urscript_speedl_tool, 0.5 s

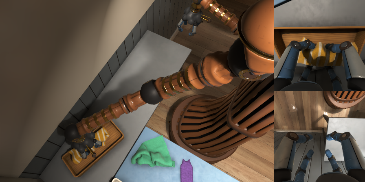R 277 1209 1009, -8 100 5, -97 -6 -25, 70, tips 0 -45 179, 45 0 179, 0 45 179, -45 0 179. L -356 1257 234, 1 100 0, -8 0 -100, 63, tips 0 42 179, 40 7 178, -6 -41 178, -41 -9 179. Base. Camera 1347, -6 91 41, 100 6 0

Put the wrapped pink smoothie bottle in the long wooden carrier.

speedl(in_tool([0.000, 0.000, 0.000, 0.00, 0.00, 0.00]), a=5) # right
rq_move(164) # right
set_thumb([0.000, 0.000, 0.000]) # right
set_index([0.000, 0.000, 0.000]) # right
set_middle([0.000, 0.000, 0.000]) # right
set_ring([0.000, 0.000, 0.000]) # right
speedl(in_tool([0.026, 0.023, 0.095, 0.00, 0.00, -0.01]), a=5) # left
rq_move(192) # left
set_thumb([0.000, 0.000, 0.000]) # left
set_index([0.000, 0.000, 0.000]) # left
set_middle([0.000, 0.000, 0.000]) # left
set_ring([0.000, 0.000, 0.000]) # left
set_base([0.000, 0.000, 0.000])
